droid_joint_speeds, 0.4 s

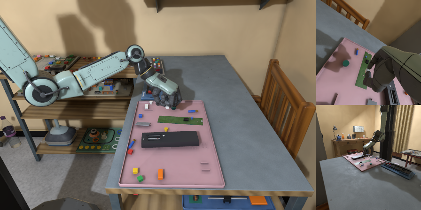R joints -20 11 92 -29 -77 49, 632 107 861, 2 -2 -100, 87 -49 2, 1, tips 22 41 129, 24 70 131, 8 52 82, -14 49 74. Torso joints 725. Camera 433 -659 1359, 17 84 -52, 98 -22 -3

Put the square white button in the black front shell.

[-0.49, 0.17, -0.23, -0.11, -0.09, 0.28, 1.00, 0.000, 0.000, 0.000, 0.000, 0.000, 0.000, 0.000, 0.000, 0.000, 0.000, 0.000, 0.000, 0.000]
